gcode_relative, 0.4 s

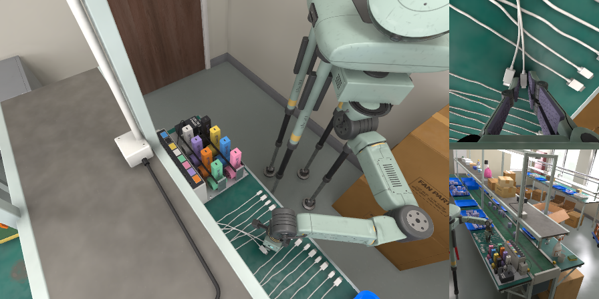R 607 -277 18, 0 0 -100, -91 41 0, 16. Base. Camera 831 -431 928, -57 -4 -82, -8 100 0

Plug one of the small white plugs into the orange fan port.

G91 G1 X-6.5 Y-14.4 Z0.0 A0.0 B0.0 C0.0 S15.5
